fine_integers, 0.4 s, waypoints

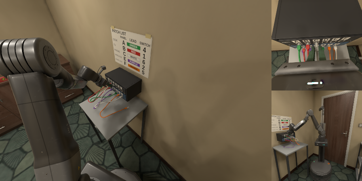R 292 -586 203, -27 -56 -79, -93 37 5, 12. Base. Head -67 42. Camera -137 -80 718, 28 -69 -67, -92 -38 0
29179,-58590,20298,14389,-20811,4337,1208,0,0,0,-11772,7319

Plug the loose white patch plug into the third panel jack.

29071,-58851,20298,14265,-20819,4380,295,-3,1,-5,-11769,7319
